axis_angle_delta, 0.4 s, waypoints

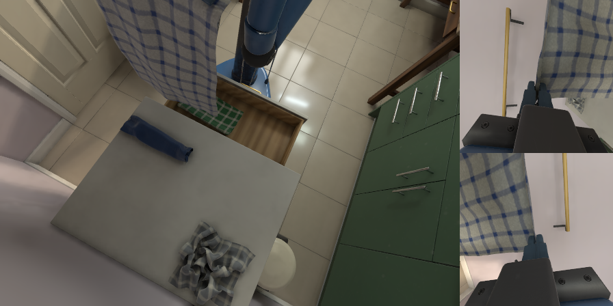R 566 -98 1292, 94 23 -27, 27 6 96, 3. L 564 107 1292, 94 -22 -27, -26 6 -96, 9. Base. Camera 834 258 1521, -30 -6 -95, -45 89 8

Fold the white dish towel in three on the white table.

right position: 0.7 -0.1 -0.3; rotation: 0.09 0.96 -0.27 0.3; gripper: 0.5
left position: 0.7 -0.1 -0.3; rotation: 0.18 0.97 0.17 0.3; gripper: 0.5
base: -1.0 1.4 0.0
